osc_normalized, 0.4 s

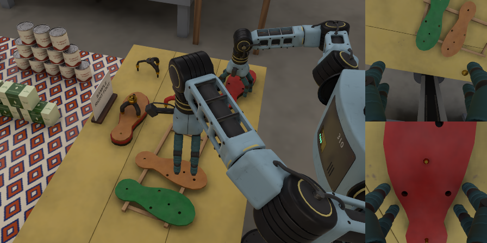R 302 -516 23, 0 0 -100, -91 42 0, 102, tips 19 -59 131, 19 59 132, -19 51 132, -19 -51 132. L 468 47 321, 0 0 -100, 0 -100 0, 112, tips 19 66 131, 19 -66 131, -19 -66 131, -19 66 131. Base. Camera 457 561 957, 3 -68 -73, -100 -7 2

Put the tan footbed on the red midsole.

[0.000, 0.001, 0.070, 0.000, 0.000, 0.000, -0.79, 0.000, 0.018, 0.001, 0.000, -0.028, 0.000, 0.000, -0.011, 0.006, 0.000, 0.007, 0.004, 0.000, 0.000, 0.000, 0.000, 0.000, 0.000, -1.00, 0.000, 0.000, 0.000, 0.000, 0.000, 0.000, 0.000, 0.000, 0.000, 0.000, 0.000, 0.000, 0.000, 0.000, 0.000]
